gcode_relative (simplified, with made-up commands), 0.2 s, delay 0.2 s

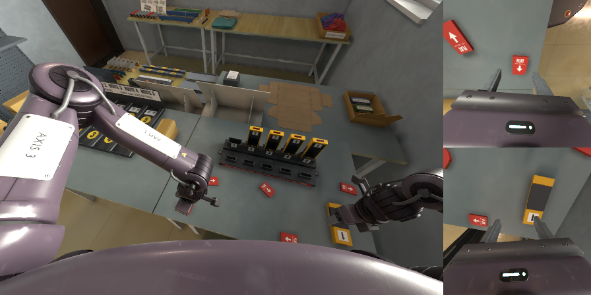R 235 -402 969, 0 -1 -100, 5 -100 1, 71. L 313 137 921, 9 24 -97, -93 36 0, 68. Base. Head 0 54. Camera 121 4 1551, 59 0 -81, 0 -100 0

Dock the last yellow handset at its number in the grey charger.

T1 G91 G1 X3.5 Y-2.4 Z-1.9 A0.1 B0.2 C0.0 S71.0
T2 G91 G1 X3.4 Y-2.3 Z-0.8 A0.2 B0.2 C0.0 S67.6
M100 (base) 1.7 -0.9 -0.2
